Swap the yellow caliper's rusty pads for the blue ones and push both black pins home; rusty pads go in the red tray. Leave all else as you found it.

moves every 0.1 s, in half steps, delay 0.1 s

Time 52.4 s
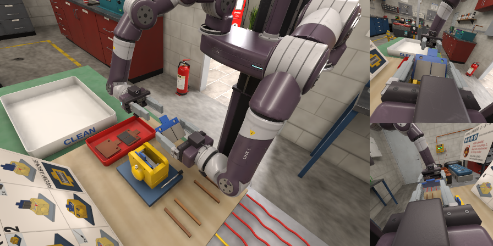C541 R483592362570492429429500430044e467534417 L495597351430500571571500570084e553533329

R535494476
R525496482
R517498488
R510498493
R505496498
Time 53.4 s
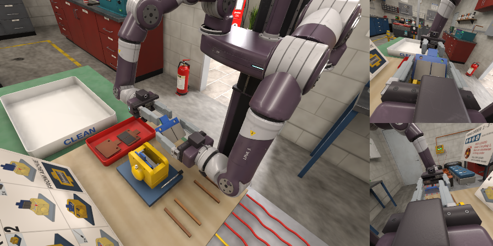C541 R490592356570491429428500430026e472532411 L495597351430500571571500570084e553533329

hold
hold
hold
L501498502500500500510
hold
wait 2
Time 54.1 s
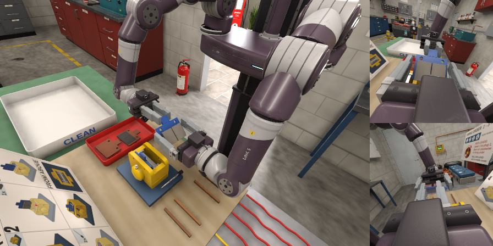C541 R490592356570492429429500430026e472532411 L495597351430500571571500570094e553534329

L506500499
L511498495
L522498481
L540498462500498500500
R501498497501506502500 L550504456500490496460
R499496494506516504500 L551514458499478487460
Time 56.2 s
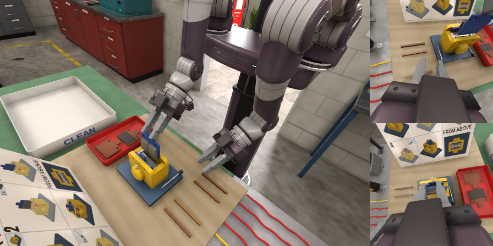C541 R478601345451569447427500568026e513493392 L521620333428562468459499591030e550518340

hold
hold
hold
R503506503
R505514506498502501500
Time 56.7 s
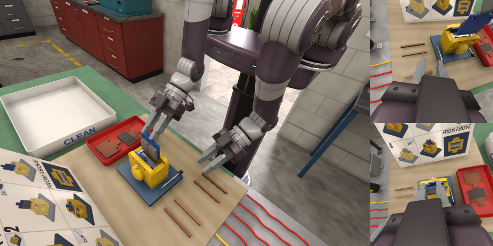C541 R478602345451569448427500568026e514494391 L521620333428562468459499591030e550518340

R508520508
R508524508499500503500
R505530506
R502536505
R501542502
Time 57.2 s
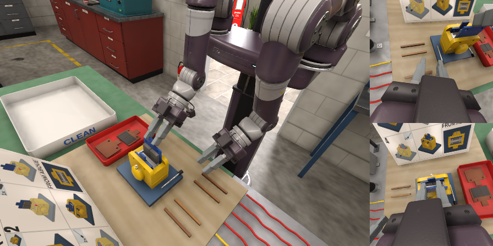C541 R480609346449568447427499569026e514500389 L521620333428562468459499591030e550518340

R501542502
R501530502
R502514504
R502504504
hold
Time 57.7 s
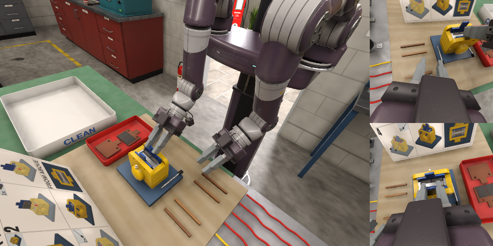C541 R480618346450569447427499569026e513509386 L521620333428562468459499591030e550518340

hold
hold
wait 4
R499498503498500501518
hold
hold
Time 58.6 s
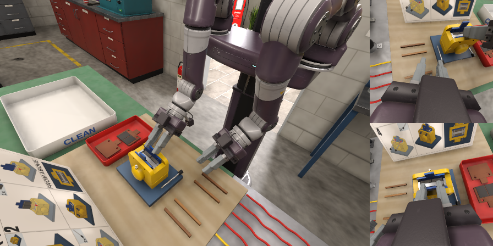C541 R479618346449568447427500569042e513509386 L521620333428562468459499591030e550518340

hold
R504494505
R509486511
R517478529 L499498507499496498500
R525470552 L493502514499490498500
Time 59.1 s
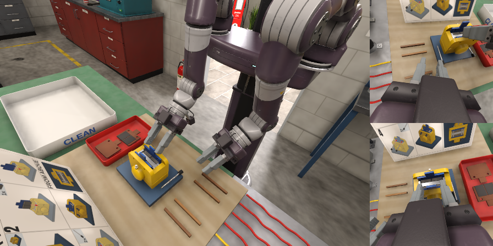C541 R481616348450568447427500569044e514507387 L521620333429562467458500591030e549518341

R521472552 L491502515498490501500
R509486529 L494500511
Le508494514
Re499502498 Le520492515
R502502514500500500486 L496502506500494500500
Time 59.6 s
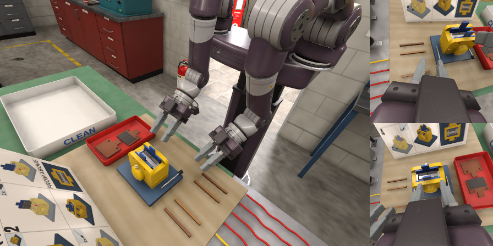C541 R484612355450568447427500569044e516503389 L519621335430561463454500589030e546519346

R504512553497500503500 L483506530500480500500
R496528580494500505500 L469510549499468498500
R484548586492500506500 L462514558497462499500
R480556572492500506500 L467512554498466501500
R486546548494500505500 L478508538500474500500
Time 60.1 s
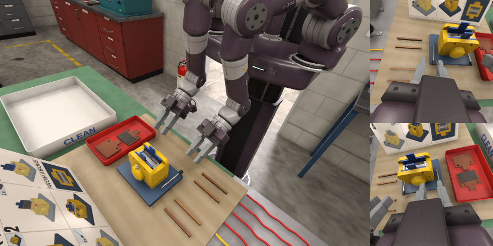C541 R482622372447563443427500569030e509517391 L512624347442561446432500574030e534521375

R494526527495500504500 L490504522500484500500
R500510511 L500502509
hold
hold
L501498502
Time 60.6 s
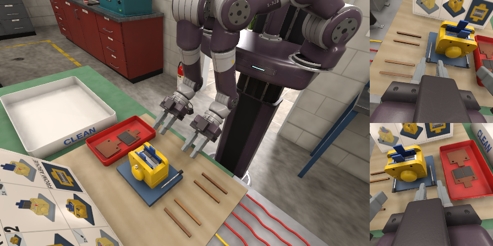C541 R481626376446561442427500569030e506523392 L510625349446561442427500569030e532521382

R501498502
R501500502
R497510497 L498510495
R491524489 L494526487
R483542481500498500500 L488544479500502500500
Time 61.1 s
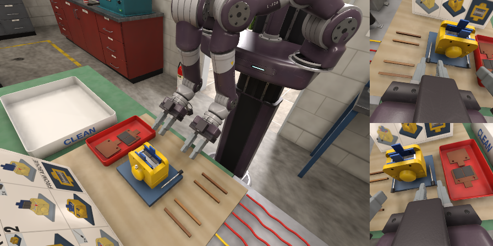C541 R480628375446561442427500569030e505526393 L509628348446561442427500569030e532524381

R477556477 L483556472500504500500
R480550480500498500500 L484552474
R487538486 L488538483
R491524491 L494524492
R498514495 L498514496
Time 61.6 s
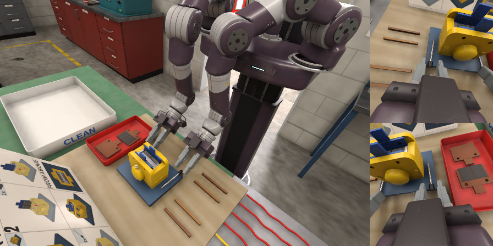C541 R475641370447561442426500568030e502537394 L505640342445561443428500570030e533536375

R499506498 L499506498
hold
R502498499
R502498499500500500470 L500498500500500500470
hold
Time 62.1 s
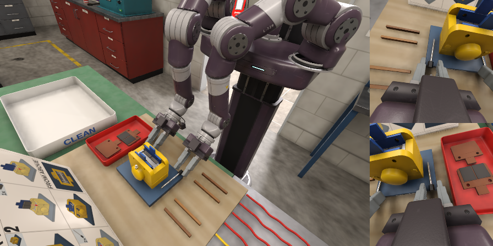C541 R474642369447561441426500568018e501538394 L505641342445561443429500570028e533537374

hold
L503498501
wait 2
R502488505 L504490505
R501474513500498500500 L509478511
R498452529500496500500 L524460529
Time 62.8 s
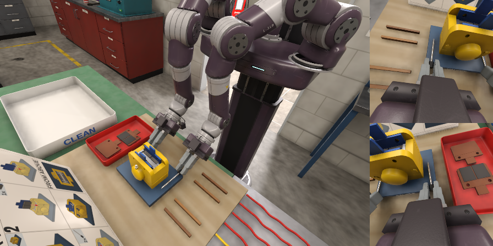C541 R475641370447561442426500567014e501537394 L505640342445561443429500570014e533536375

R490434546500490500500 L537444549499500503500
R473432553500472500500 L534438566495498504500
R460438553500456500500 L522442574494496505500
R461450546498456501500 L492452565
R472464535498466501500 L466464546496498502500
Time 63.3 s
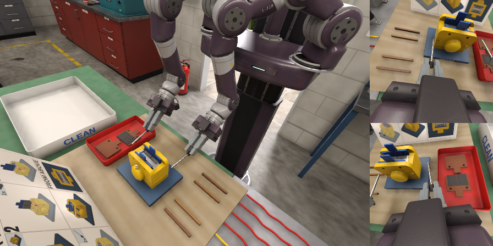C541 R470626381459562433415500552014e482522410 L512627356444559442428500569014e532525390

R485482515500480500500 L466480522
R496492502 L477492503
L489498496
hold
hold
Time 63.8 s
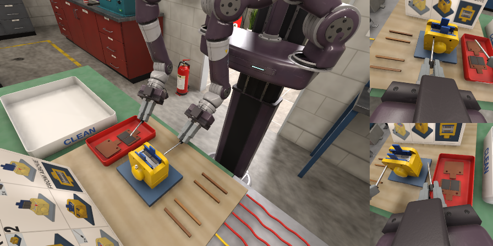C541 R466621385471562427407500537014e473517422 L505622361444558440427500568014e532520397

hold
hold
L504498500
R505498498
L504498500
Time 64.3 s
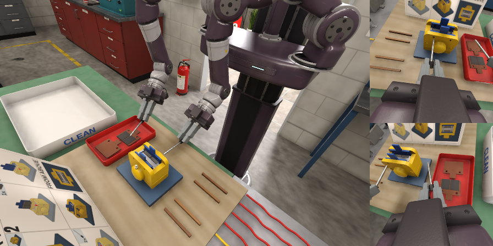C541 R465621386471562427407500537014e473517423 L505622362444558440427500569014e532520398

hold
hold
L501500497
L499500492
L495498489
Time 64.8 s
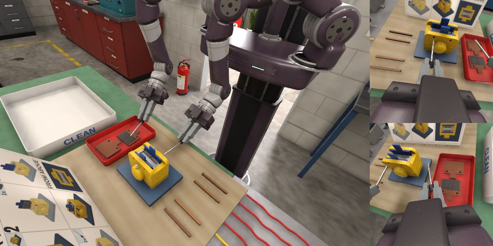C541 R466621385471562427407500537014e474517422 L505622361444558440427500569014e532520397

L492498486
L492498488
L494498492
hold
hold
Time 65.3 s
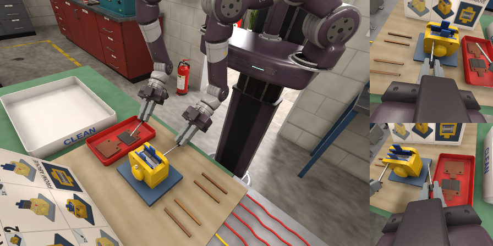C541 R466621385471562427407500537014e474517422 L502622358444558440427500569014e531520394

hold
L498498495
L490498487
L481498478
L475498468
L468498462
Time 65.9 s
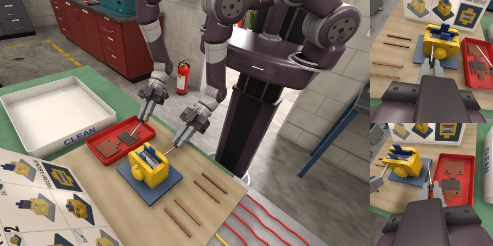C541 R466621385471562427407500537014e474517422 L499622355444558440427500569014e531520389

L465498461
L470498467
L478496475
L488498483
L493498490
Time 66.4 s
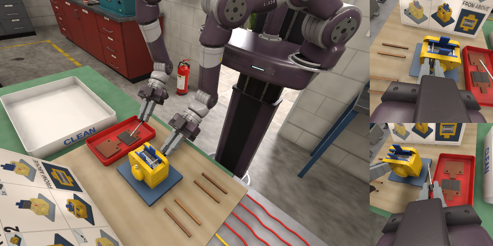C541 R466621385471562427407500537014e474517422 L491622346444558440427501569014e530520382

hold
hold
L499498498499500503500
hold
hold
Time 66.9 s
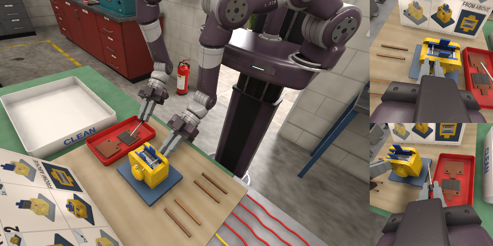C541 R466621385471562427407500537014e474517422 L490622345444558441427500569014e530520381

L501496497
R504498500 L502498499500500500514
R514500496500504500500
R522500495498508501500
R518498496499506503500
hold
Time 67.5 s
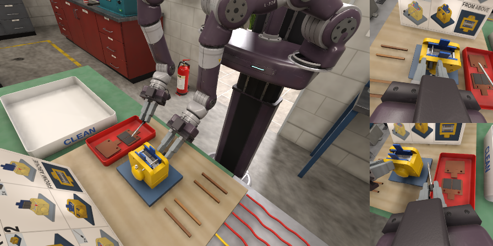C541 R468621385468561428409500541014e476518419 L490622345444558441427500569028e530520381

hold
R503498501
R527498492498510501500 L507492506
R556500484496522502500 L515486509
R576502479496528502500e605528392 L536478508
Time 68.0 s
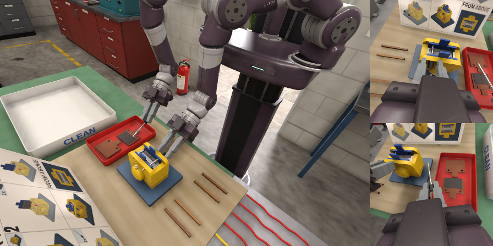C541 R470621384466561428410500543014e478518416 L490622346444558441427500569028e530520381

R581502481497530503500 L558472503501504502500
R576500479497528503500 L576480484500514500500
R569500478497526503500 L589494463501524497500
R553500472497520503500 L590506451505536496500
R542500462498508501500 L584516447505544496500
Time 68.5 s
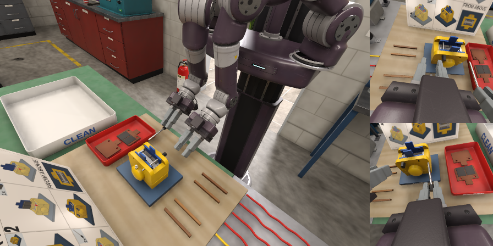C541 R489622378447558439424500566014e514524391 L506617343439558447435501576028e535515373

R494500505500500500500 L497498508499502498500
L495498509
L500498504500500500500
hold
hold
